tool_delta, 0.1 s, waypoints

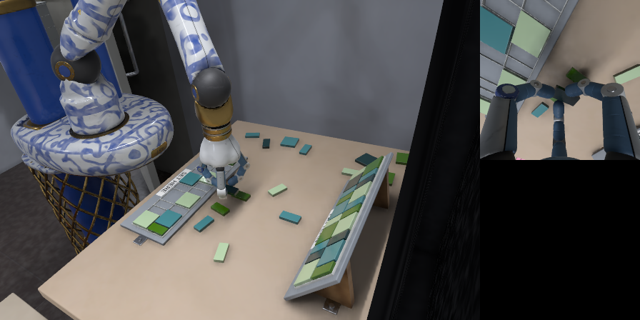R -91 484 615, -4 100 4, 87 5 -50, 20, tips 0 -18 131, 17 8 132, -17 7 132. Base. Camera 523, -6 55 83, 99 12 0

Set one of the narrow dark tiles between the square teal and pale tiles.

R445439505502499501486t500500500i495499497m506499497 B500500500
